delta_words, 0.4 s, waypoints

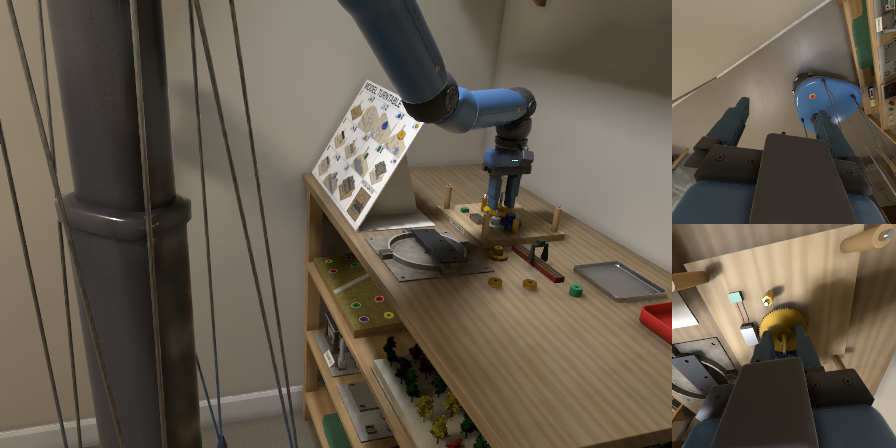R 395 449 1219, 0 100 0, 96 0 29, 33. L -478 393 1319, 0 100 0, 92 0 -40, 94. Base. Camera 1367, 1 39 92, 100 -4 0

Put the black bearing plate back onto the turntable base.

R left 1 up 46 near 1 L right 0 B500500500
